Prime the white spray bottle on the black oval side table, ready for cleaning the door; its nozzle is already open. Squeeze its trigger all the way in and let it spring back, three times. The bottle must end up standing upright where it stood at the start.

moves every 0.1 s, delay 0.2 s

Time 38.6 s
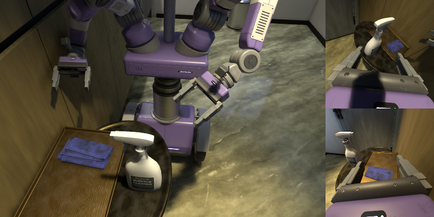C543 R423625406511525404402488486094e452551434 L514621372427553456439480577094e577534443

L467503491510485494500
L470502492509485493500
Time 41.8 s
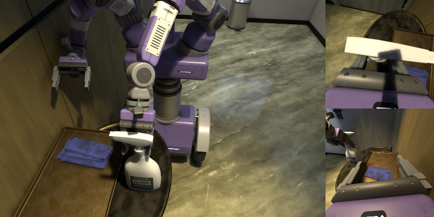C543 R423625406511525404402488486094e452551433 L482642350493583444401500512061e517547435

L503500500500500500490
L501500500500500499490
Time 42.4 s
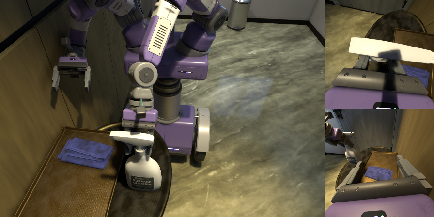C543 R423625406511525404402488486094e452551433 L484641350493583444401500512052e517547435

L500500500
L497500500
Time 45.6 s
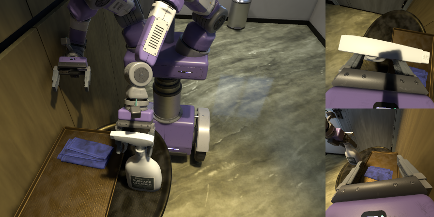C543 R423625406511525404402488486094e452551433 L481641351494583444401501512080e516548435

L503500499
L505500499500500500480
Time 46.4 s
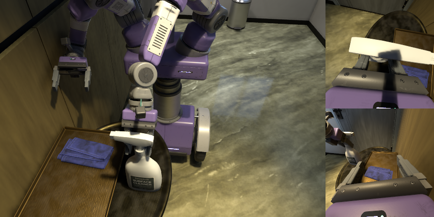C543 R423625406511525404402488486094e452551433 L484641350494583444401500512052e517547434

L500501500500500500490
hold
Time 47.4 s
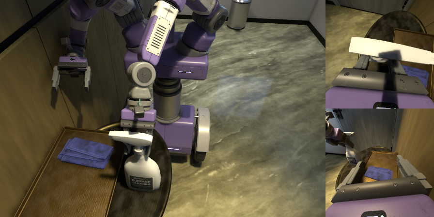C543 R423625406511525404402488486094e452551433 L482641351494583444401501512051e516548435

L498500500500500500538
hold
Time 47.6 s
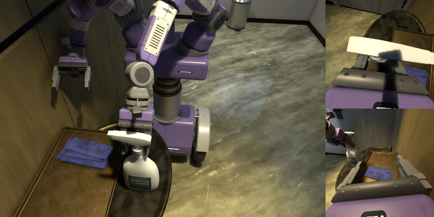C543 R423625406511525404402488486094e452551433 L481641351493583444401501513076e516548435

hold
hold
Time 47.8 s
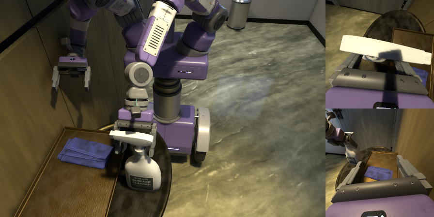C543 R423625406511525404402488486094e452551433 L481641351494583444401501512092e516548435

L500499501
L501492505
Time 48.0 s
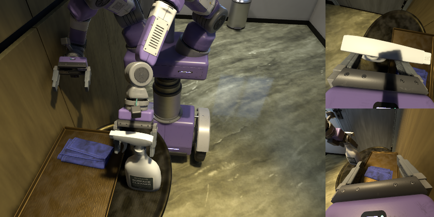C543 R423625406511525404402488486094e452551433 L481641351494583444401501512094e516548435

L501483511
L502472519
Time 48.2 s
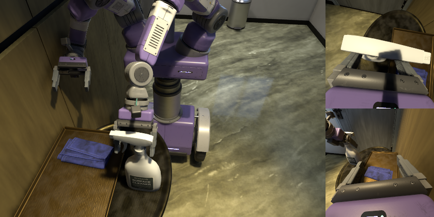C543 R423625406511525404402488486094e452551433 L481640352494583444401501512094e516547436

L503464526e510469526
L504460530e513467530
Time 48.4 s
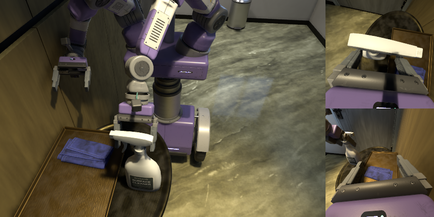C543 R423625406511525404402488486094e452551433 L481636354494583444401501512094e517545437

L503462531e515470529
L503470526e514478523
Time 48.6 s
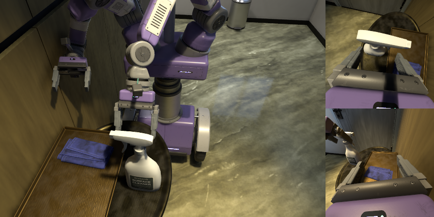C543 R423625406511525404402488486094e452551433 L482628360493582444401500512094e519538442

L502480519e511485517
L502490510
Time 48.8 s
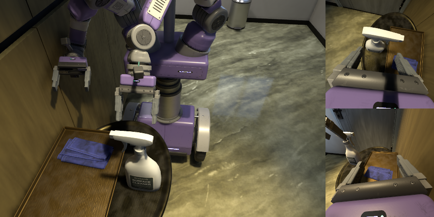C543 R423625406511525404402488486094e452551433 L483619368493582444401500512094e524529451

hold
hold
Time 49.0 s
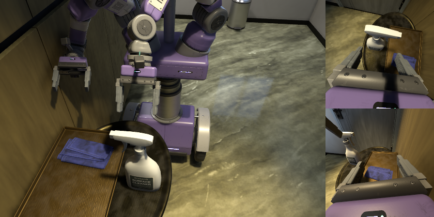C543 R423625406511525404402488486094e452551433 L483616370493582444401501512094e525527453

hold
hold
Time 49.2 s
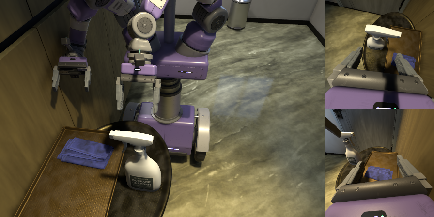C543 R423625406511525404402488486094e452551433 L483616370494582444401501512094e525527453

hold
hold
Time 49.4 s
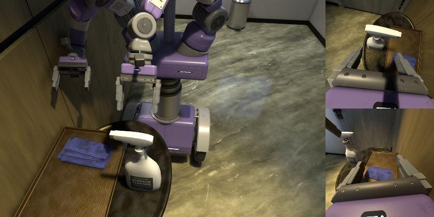C543 R423625406511525404402488486094e452551434 L483616370494583444401501512094e525527453

hold
hold
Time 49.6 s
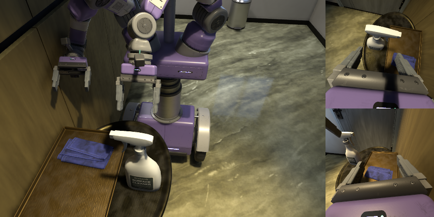C543 R423625406511525404402488486094e452551434 L483616370494583444401501512094e525527453

hold
hold
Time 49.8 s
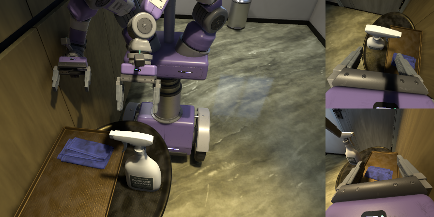C543 R423625406511525404402488486094e452551434 L483616370494583444401501512094e525527453

hold
hold
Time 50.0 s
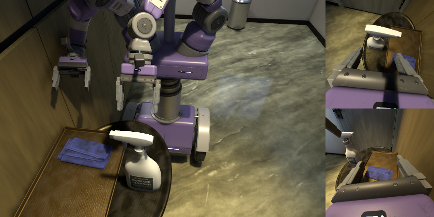C543 R423625406511525404402488486094e452551433 L483616370494583444401501512094e525527453

done
